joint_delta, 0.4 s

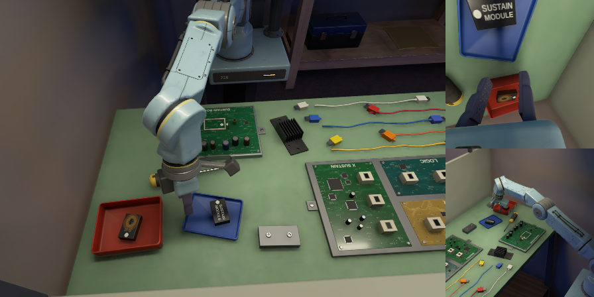R joints 12 66 -3 28 -16 78 34, 823 -151 85, 35 -1 -94, 88 34 33, 41. Torso joints 463. Camera 1055 -79 570, -61 1 -79, 5 100 -3

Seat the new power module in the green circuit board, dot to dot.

R464501546504421570058500
